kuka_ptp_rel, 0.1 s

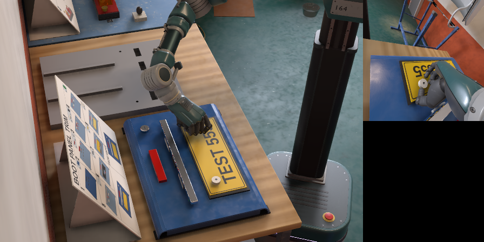R joints -1 64 -11 82 105 -76 -91, 382 -391 46, -5 5 -100, 20 98 4, 19, tips 17 23 107, 17 71 108, 6 44 74, -10 40 66, -22 39 60. Torso joints 760. Base. Camera 1623 -112 1271, -71 -18 -68, -26 97 1

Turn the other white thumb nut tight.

PTP_REL {A1 0.09, A2 -0.04, A3 -0.04, A4 -0.06, A5 -0.04, A6 -0.05, A7 0.01}
